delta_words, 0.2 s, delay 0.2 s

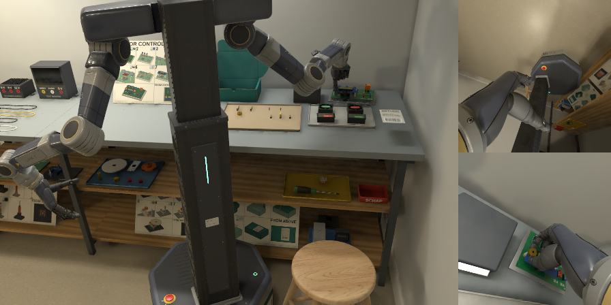R 439 680 1739, 0 100 2, 32 -2 95, 6, tips 11 33 125, 19 62 125, 7 45 70, -10 42 62, -22 41 55. L -576 797 1131, 77 38 52, 7 -85 52, 96, tips 15 12 123, 21 -106 124, 4 -106 125, -13 -107 122, -28 -104 102. Base. Camera 1545, -3 50 87, 100 6 0

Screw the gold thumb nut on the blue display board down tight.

R right 0 open 3t505497500i496505500m500500499r500500499l500500500 L right 0 B500500500
